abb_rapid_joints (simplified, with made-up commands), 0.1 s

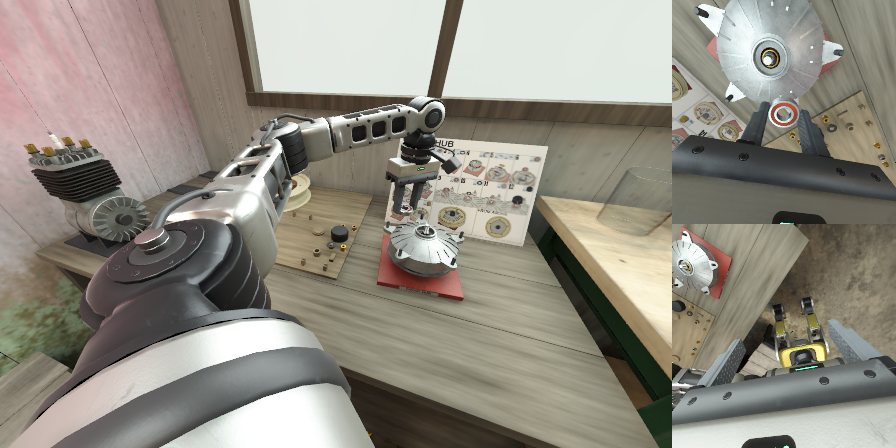R joints 163 -9 -134 54 -7 108 -135, 341 25 488, 0 0 -100, 0 -100 0, 110. L joints 96 62 -87 79 91 -99 -81, 483 411 167, 0 1 -100, -99 15 0, 39. Torso joints 360. Base. Head 60 35. Camera 85 76 451, 42 71 -57, 86 -51 0
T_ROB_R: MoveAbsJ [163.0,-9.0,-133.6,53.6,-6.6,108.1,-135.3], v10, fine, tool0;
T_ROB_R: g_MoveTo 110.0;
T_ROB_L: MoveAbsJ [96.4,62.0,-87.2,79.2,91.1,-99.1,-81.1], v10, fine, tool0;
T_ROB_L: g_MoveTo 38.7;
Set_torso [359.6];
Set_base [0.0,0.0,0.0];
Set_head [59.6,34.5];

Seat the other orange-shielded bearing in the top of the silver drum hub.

T_ROB_R: MoveAbsJ [162.9,-9.0,-133.6,53.3,-6.6,108.3,-135.3], v20, fine, tool0;
T_ROB_L: MoveAbsJ [96.9,56.4,-87.8,78.6,92.1,-98.7,-76.0], v300, fine, tool0;
T_ROB_L: g_MoveTo 0.0;
Set_torso [358.7];
Set_head [59.5,34.5];
